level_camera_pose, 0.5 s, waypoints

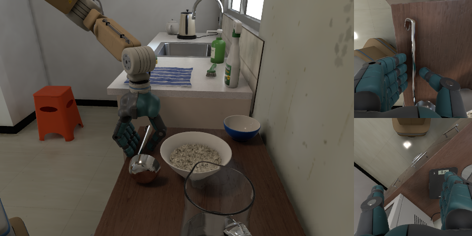R -211 221 39, 0 100 0, 75 0 67, 156, tips 0 -96 181, 43 93 184, 14 93 184, -14 93 184, -43 93 184. L -110 427 669, -3 100 0, 99 3 -10, 33, tips 0 31 180, 43 -28 184, 14 -28 184, -14 -28 184, -43 -28 184. Camera 1274, 0 45 89, 100 -1 0
R447555260500600500575500567156t500500500i500500500m500500500r500500500l500500500 L473607417497600500599503490033t500500500i500500500m500500500r500500500l500500500

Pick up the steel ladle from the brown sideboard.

L472607417496600500599504490016t500493501i500510500m500510500r500510500l500510500
